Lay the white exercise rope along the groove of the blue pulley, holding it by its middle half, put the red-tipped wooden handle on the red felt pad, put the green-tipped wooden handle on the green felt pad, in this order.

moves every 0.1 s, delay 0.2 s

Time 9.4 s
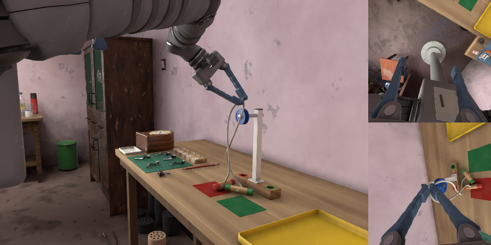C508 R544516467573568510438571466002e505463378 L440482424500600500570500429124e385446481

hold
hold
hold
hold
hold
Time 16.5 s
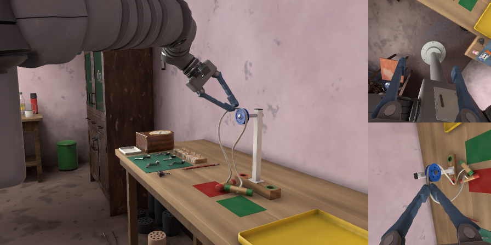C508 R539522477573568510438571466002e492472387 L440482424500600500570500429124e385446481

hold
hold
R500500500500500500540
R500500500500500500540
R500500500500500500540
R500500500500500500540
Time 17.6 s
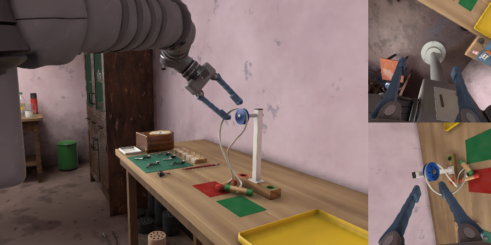C508 R538524477573568510439571466050e492473387 L440482424500600500570500429124e385446481

R473488486
R467485482
R468486483
R474489486
R484494491
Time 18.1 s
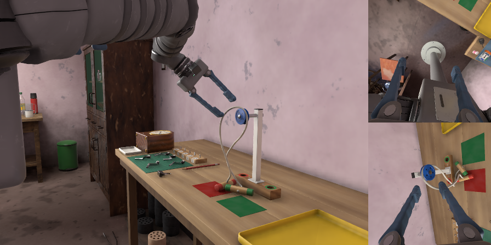C508 R529520472573567511439572466050e496463383 L440482424500600500570500429124e385446481

hold
hold
hold
hold
hold
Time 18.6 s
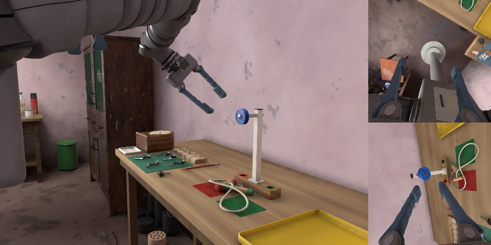C508 R524518469573567510439571466050e496460382 L440482424500600500570500429124e385446481

hold
R502506495502500504500e515504492
R505514488504500508497
R509523479506499514500
R510530474508498517495
R511533472509498520500
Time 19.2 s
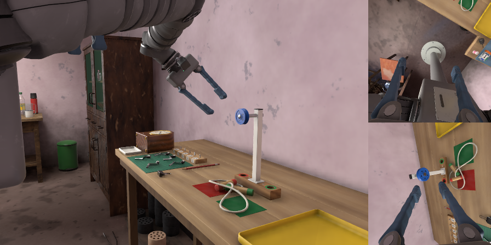C508 R525519468571570511436570467050e500461380 L440482424500600500570500429124e385446480

R511536472510498521500
R512536474510498521500
R513537476510498521497
R513538479509498521500
R514539481509498521500
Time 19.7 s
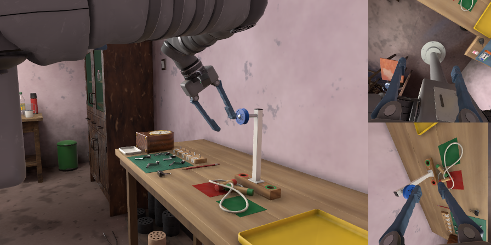C508 R530534456546585524419552473043e527473359 L440482424500600500570500429124e385446481

R514540483509499521500
R515540485510499520496
R515541487510498520500
R515541489510498520500
R516541491509498521500
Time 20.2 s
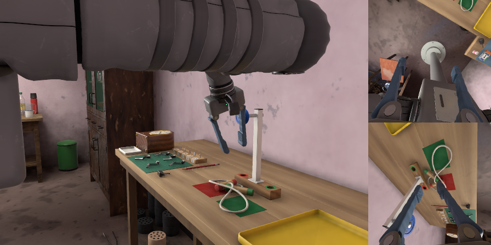C508 R536551449518591536407528476038e538492341 L440482424500600500570500429124e385446481

R516540494509498520500
R513534496508499517500
R511527497506499512497
R506516499504499507500
hold
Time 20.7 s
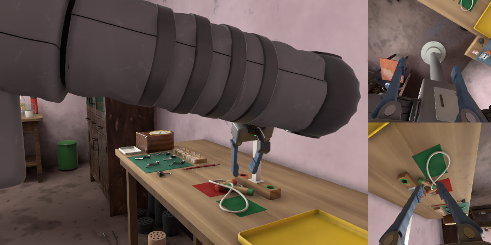C508 R542566446493589546403506475038e539506333 L440482424500600500570500429124e385446481

hold
R500500500
hold
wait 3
R499511503500501500497
R498523507500501500495
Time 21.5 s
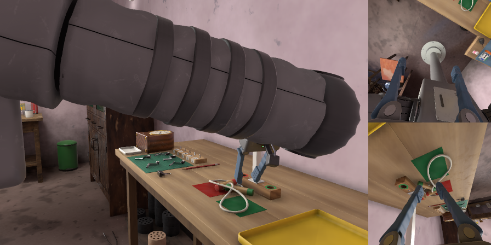C508 R543570445488586549403500475035e539510331 L440482424500600500570500429124e385446481

R496534511
R496537512
R497533510500500500500
R498527507
R499516505
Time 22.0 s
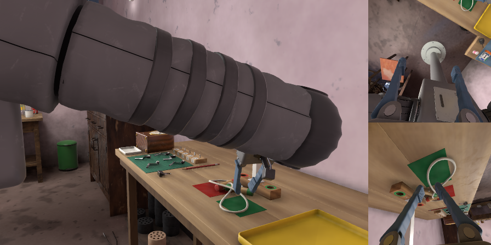C508 R542581449487587548403500475030e536514335 L440482424500600500570500429124e385446480

hold
hold
R500500500500500500470
hold
hold
hold
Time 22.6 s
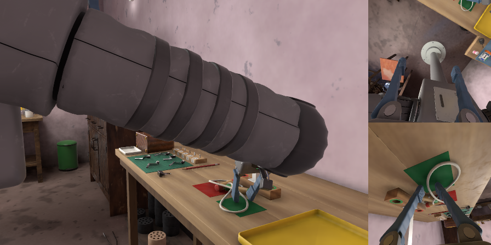C508 R542586450487587548403500475030e534518338 L440482424500600500570500429124e385446481

hold
hold
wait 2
R501495499499505501500e500501498
R501491497497510502500
R502485495495516504500
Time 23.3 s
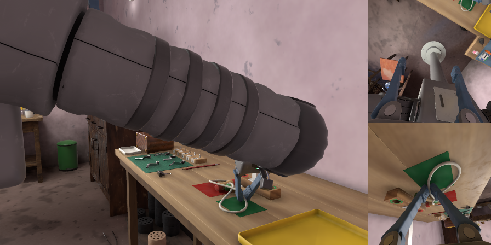C508 R542586450487587548403500475004e534518338 L440482424500600500570500429124e385446481

R502481493494520505500
R502479493494522506500
R501479493494523506500
R501478494495524505500
R501478494495524505500
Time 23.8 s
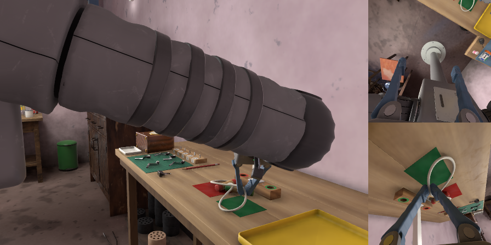C508 R543580448493589545400493497004e535515336 L440482424500600500570500429124e385446481

R501478495495524504500
R501478496495524504500
R500478498496524504500
R499478499497524504500
R499478499497524504500
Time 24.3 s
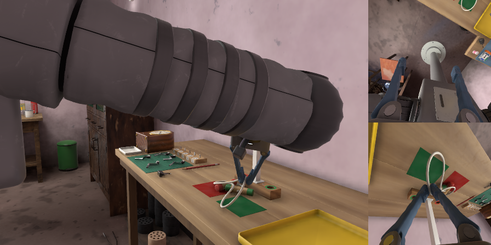C508 R543570446503592539408487536004e537508337 L440482424500600500570500429124e385446481

R498478500498525503500
R498478501498525503500
R498478502498525502500
R498478502499524502500
R497478503499524502500
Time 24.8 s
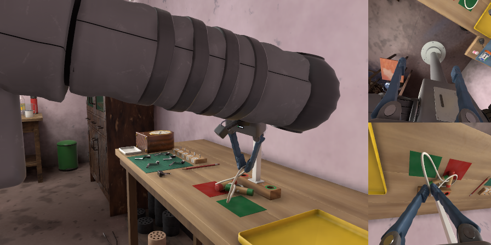C508 R542562446510593534425485564004e537504340 L440482424500600500570500429124e385446480

R496478504500525502500
R496478505500525501500
R496478506500525501500
R496478506501525500500e494479517
R496478506501525500500e493478517
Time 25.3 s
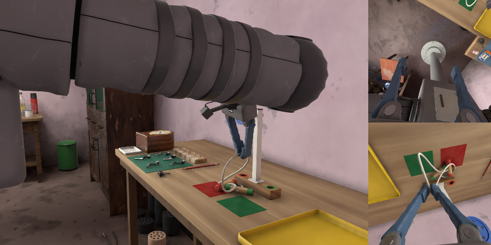C508 R541551447519594527456483588004e535496347 L440482424500600500570500429124e385446480

R496478506502525500500e493474517
R496478506502524500500e492474516
R496477505503524499500e491475516
R495477506503524499500e490474516
R496478505503525498500e489475516
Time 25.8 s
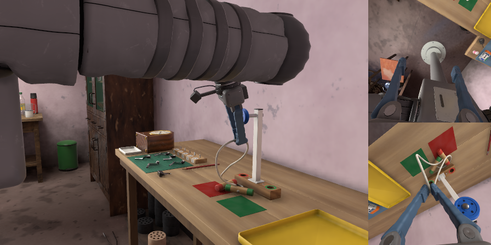C508 R539542450528594521490481598004e532486354 L440482424500600500570500429124e385446480

R496478506504525498500e487477517
R496478506504524498500e487477516
R497478506505524497500e486476515
R496478506505524497500
R497479506506524497500
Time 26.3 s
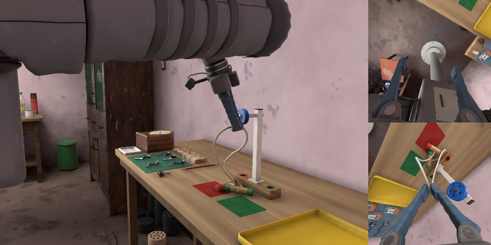C508 R538533452537592515525475594004e526476361 L440482424500600500570500429124e385446480

R498480506506524497500e483480515
R501482507507523496500e483481515
R502483507507523496500
R503484508508523496500
R506486510508523495500e479489518
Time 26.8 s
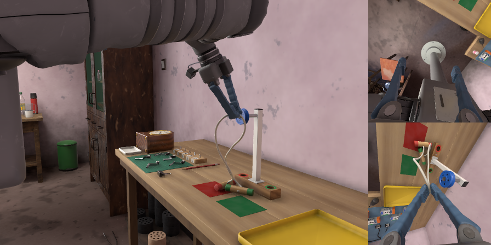C508 R537525454544589509551467579004e521469366 L440482424500600500570500429124e385446480

R515485516508523495500e471492524
R523484523508522495500
R529488525507518495500
R528493523506514496500
R520498515
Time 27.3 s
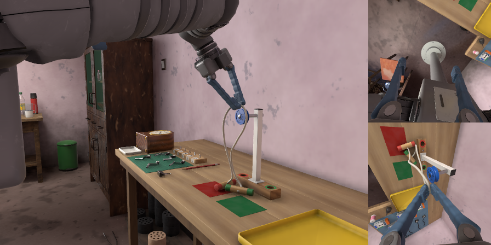C508 R541519460551586503572456554004e510466375 L440482424500600500570500429124e385446480

hold
R504500502501500498500
hold
hold
R501500500
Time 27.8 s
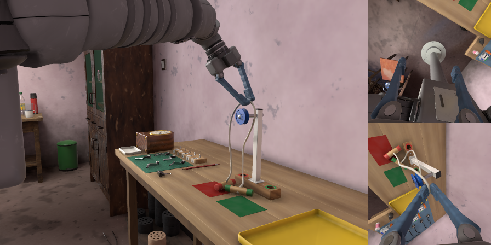C508 R548517466554584501576450542004e497470384 L440482424500600500570500429124e385446480

hold
hold
hold
hold
hold
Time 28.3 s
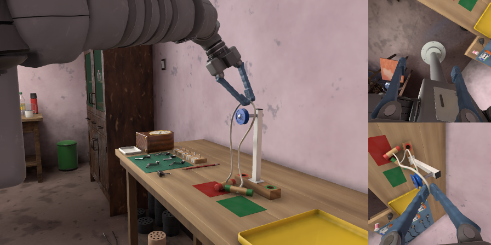C508 R549517466555584501576450542004e498470384 L440482424500600500570500429124e385446481

hold
hold
hold
hold
hold
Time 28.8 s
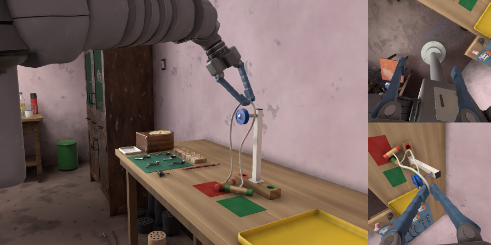C508 R549517466555584501576450542004e498470384 L440482424500600500570500429124e385446481

hold
hold
hold
hold
R502502494
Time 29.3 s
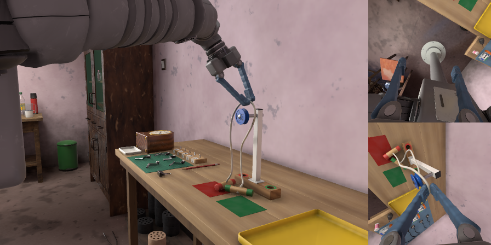C508 R549517466555584501576450542004e498470384 L440482424500600500570500429124e385446481

R504503488
R506505483
R506507482
R503510483500501501500
R502513484
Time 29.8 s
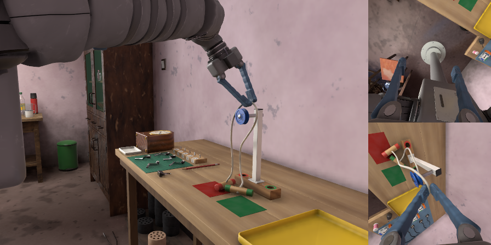C508 R550518463555583501575449542004e504469380 L440482424500600500570500429124e385446481

R501515485e517498485
R500516488e514498487
R500511492
hold
hold
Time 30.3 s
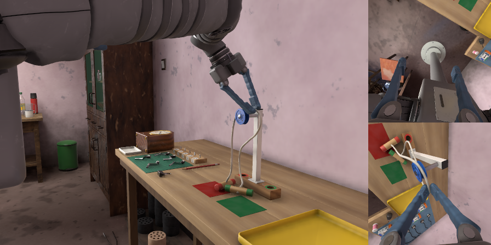C508 R551523457555584501576450541004e513468373 L440482424500600500570500429124e385446481

hold
hold
hold
hold
hold
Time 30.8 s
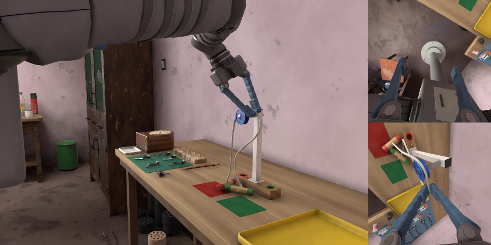C508 R551524456554584501576450541004e514468372 L440482424500600500570500429124e385446481

hold
hold
hold
hold
hold
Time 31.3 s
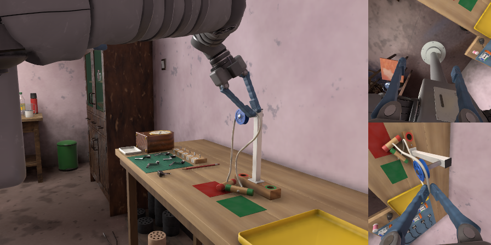C508 R551524456554584501576450541004e514468372 L440482424500600500570500429124e385446480

R500500500500500500540
R500500500500500500540
R500500500500500500540
R500500500500500500540
R500500500500500500534
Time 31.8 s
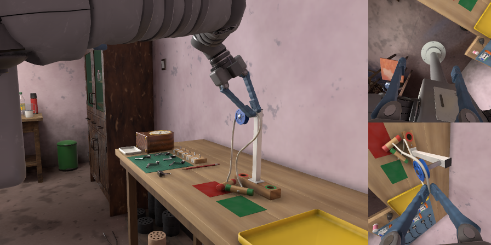C508 R551524456554584501576450541016e514468372 L440482424500600500570500429124e385446480

hold
hold
hold
hold
hold
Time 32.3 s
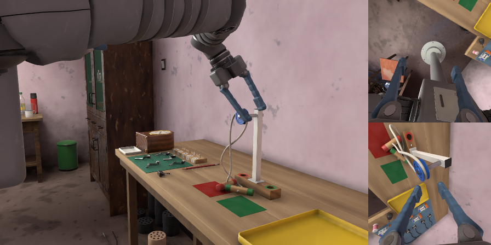C508 R551524456554584501576450541050e514468372 L440482424500600500570500429124e385446481

R498500499
R492497495
R483493491
R473488486
R466485483
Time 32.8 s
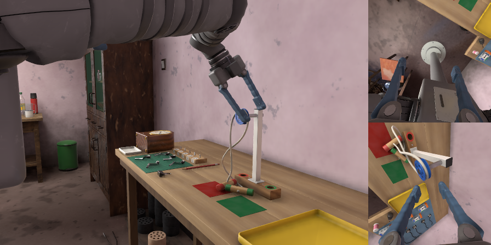C508 R550524455555584501576450541050e514467371 L440482424500600500570500429124e385446481

R468485483
R474489486
R485494491
R493497496
hold
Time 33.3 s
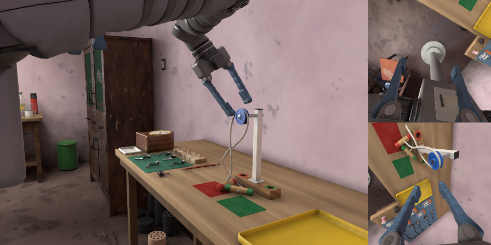C508 R538519449555584501576450541050e518460366 L440482424500600500570500429124e385446481

hold
hold
hold
hold
hold
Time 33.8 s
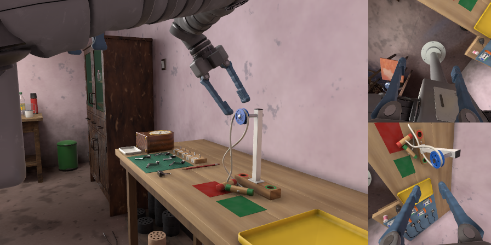C508 R537518448554584501576450541050e518459366 L440482424500600500570500429124e385446481

hold
R500501498 L502502501500500500496
R501502488 L509509505501500498500
R504504475 L519520509503500496489
R507506458 L530532515504499494500
R509509446 L538540519505499493492
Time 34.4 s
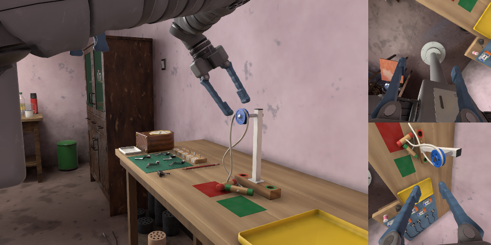C508 R537519446555584501576450542050e518459365 L441484425501600500570499429119e385447481

R509510439 L543545522506499491500
R509511436 L545547523506499491493
R509511435 L546548524507499490500
R509511435 L546548524507499490493
R509511435 L546548524507499490500
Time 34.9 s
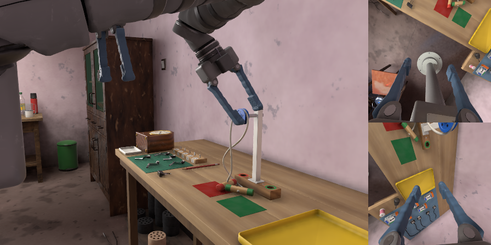C508 R541523420555584502576449541050e534458341 L459503435512599509571497430098e391457484

R509510435 L546548523506499490493
R509510435 L546548524506499490500
R509511436 L546548524506499490493
R509511436 L546548524507499489500
R509510439 L546548524507499489493e516534501
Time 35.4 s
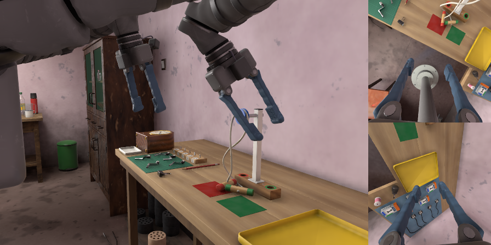C508 R546527393555584502576450541050e542460316 L478524445525595518571495430078e398468486

R507508448 L546547523507499489500e516536500
R505507461 L546547524506499490493
R503504477 L546547524506499490500
R502502489 L546548524506499490492
L546548524507499489500
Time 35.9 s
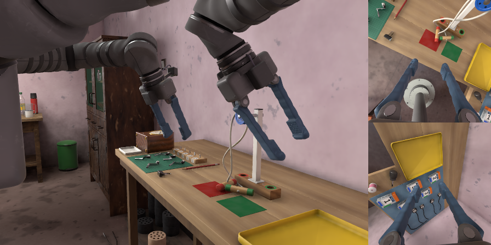C508 R549530373555584502576450541050e543463295 L498544455537589527572491431064e405482486

L546548524507499489493
L545547524506499489500
L544545523506500490497e518529489
L537538520505500491500e516523490
L529529515504500493500
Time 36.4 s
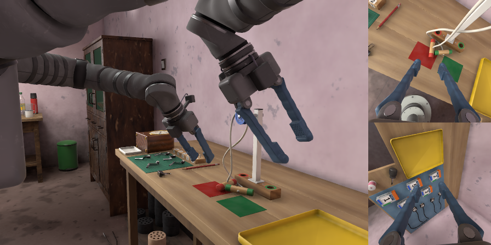C508 R549531372554584501576450541050e543463294 L515562464547581534571488431047e412494483

L517518509503500495500
hold
hold
hold
hold
